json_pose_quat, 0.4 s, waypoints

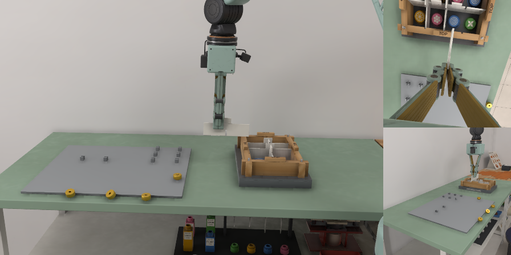R 672 -72 164, 2 1 -100, -60 80 -1, 3. Base. Camera -93 950 530, 62 -73 -29, -76 -65 0
{"arm": {"position": [0.672, -0.072, 0.164], "rotation": [0.012, -0.318, 0.948, 0.000], "gripper": 0.003}, "base": [0.000, 0.000, 0.000]}

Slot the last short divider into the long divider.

{"arm": {"position": [0.546, -0.131, 0.145], "rotation": [0.001, -0.318, 0.948, 0.000], "gripper": 0.000}}
